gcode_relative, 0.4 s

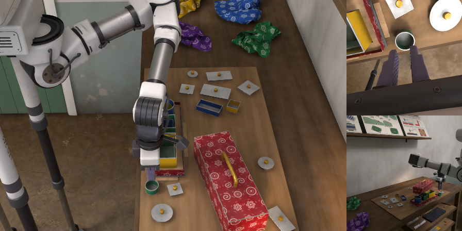R 513 -180 91, -1 1 -100, 1 -100 -1, 19. Base. Camera 553 -949 1037, 2 72 -69, 100 -2 0

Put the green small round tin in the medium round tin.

G91 G1 X-0.4 Y-0.5 Z-11.0 A0.0 B0.0 C0.0 S0.0
